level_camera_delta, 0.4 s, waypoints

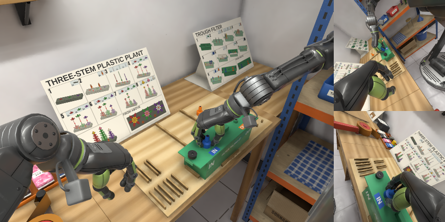R 125 505 512, 0 100 0, -98 0 20, 19, tips 9 30 124, 22 63 125, 4 65 125, -13 59 122, -27 61 110. L -101 413 284, 1 100 0, -73 0 -68, 20, tips 15 -30 124, 24 -64 126, 6 -65 126, -10 -40 66, -21 -39 60. Base. Camera 614, 0 60 80, 100 0 0

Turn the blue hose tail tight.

R499501502500532500484t512524492i498487496m500492497r500500500l500500500 L499500500500500500499t500500500i500501500m500500500r500500500l500500500 B500500500
